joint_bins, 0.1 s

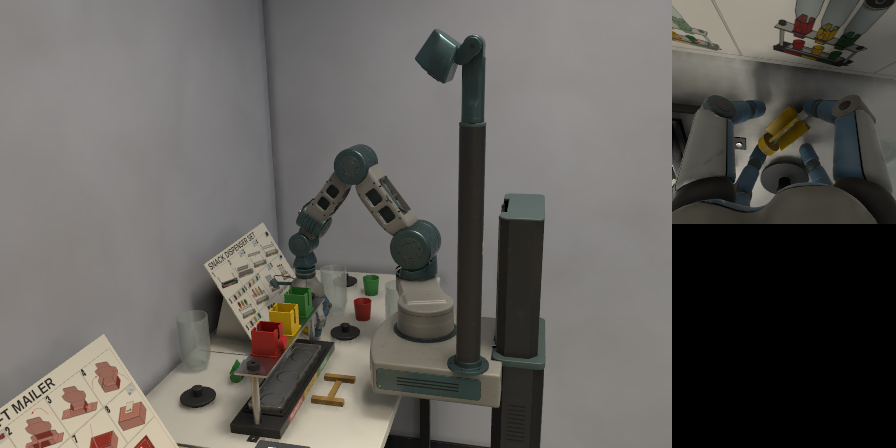R joints 72 -65 31 121 0 29 120, 442 -201 27, 0 0 -100, -61 -79 0, 72, tips 0 -46 158, 48 0 158, 0 45 158, -45 0 158. Torso joints 583. Base. Camera -183 1470 851, 29 -92 -28, -96 -29 -4

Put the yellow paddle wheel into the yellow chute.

128 128 125 128 128 130 128 114 128 128 128 128 128 128 128 128 128 127 128 129 128 128 128 128
